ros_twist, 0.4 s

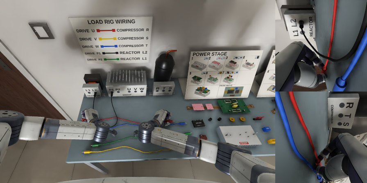R 451 -178 11, 5 -76 -64, 100 -1 9, 2, tips 12 35 124, 16 60 126, 6 43 74, -10 40 66, -22 39 60. L 460 303 11, 7 77 -64, -100 2 -9, 1, tips 12 -36 125, 15 -60 126, 6 -43 74, -10 -40 66, -22 -39 59. Base. Head 0 52. Camera 124 0 707, 62 0 -79, 0 -100 0

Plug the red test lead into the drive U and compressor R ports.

right_twist: {linear: {x: 0.000, y: 0.000, z: 0.000}, angular: {x: 0.00, y: 0.00, z: 0.00}}
right_gripper: {position: 0.000}
right_thumb: {thumb_x: 0.004, thumb_y: 0.028, thumb_z: -0.009}
right_index: {index_x: 0.005, index_y: -0.030, index_z: -0.012}
right_middle: {middle_x: 0.000, middle_y: 0.000, middle_z: -0.009}
right_ring: {ring_x: 0.000, ring_y: 0.000, ring_z: -0.008}
right_little: {little_x: 0.002, little_y: 0.000, little_z: -0.008}
left_twist: {linear: {x: 0.000, y: 0.000, z: 0.000}, angular: {x: 0.00, y: 0.00, z: 0.00}}
left_gripper: {position: 0.000}
left_thumb: {thumb_x: 0.002, thumb_y: -0.021, thumb_z: -0.009}
left_index: {index_x: 0.005, index_y: 0.023, index_z: -0.009}
left_middle: {middle_x: 0.002, middle_y: 0.000, middle_z: -0.008}
left_ring: {ring_x: 0.000, ring_y: 0.000, ring_z: -0.010}
left_little: {little_x: 0.003, little_y: 0.000, little_z: -0.009}
cmd_vel: {linear: {x: 0.000, y: 0.000}, angular: {z: 0.000}}
head: {pan: 0.00, tilt: 0.00}
